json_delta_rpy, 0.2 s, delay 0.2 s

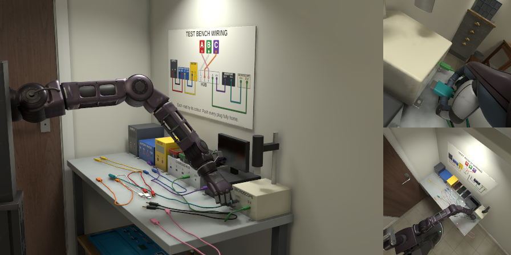R -60 -726 25, 5 -25 -97, -96 -28 2, 8, tips 15 25 90, 16 52 92, 5 38 53, -9 37 46, -19 36 43. Base. Camera -1281 -289 523, 95 -25 -19, -25 -97 0

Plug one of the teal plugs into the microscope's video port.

{"arm": {"position": {"x": 0.1, "y": -2.6, "z": -0.2}, "grip": 0.00, "thumb": {"thumb_x": 0.7, "thumb_y": -1.9, "thumb_z": 1.0}, "index": {"index_x": 0.0, "index_y": 1.9, "index_z": 1.0}}}
